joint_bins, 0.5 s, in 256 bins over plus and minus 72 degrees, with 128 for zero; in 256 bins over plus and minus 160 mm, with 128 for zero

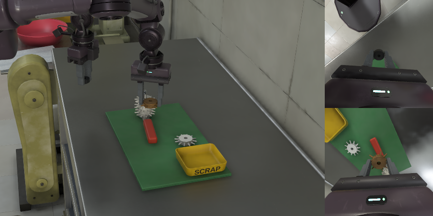R joints 103 25 -119 92 -66 11 91, 506 -116 125, 0 1 -100, -91 42 0, 45. L joints 102 22 -111 124 -70 0 149, 331 54 136, 0 0 -100, 64 77 0, 30. Torso joints 745. Base. Camera 154 -1512 872, 24 85 -47, 97 -25 3

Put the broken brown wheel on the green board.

131 146 114 135 137 124 82 82 128 128 128 128 128 128 128 1 128 128 128 128
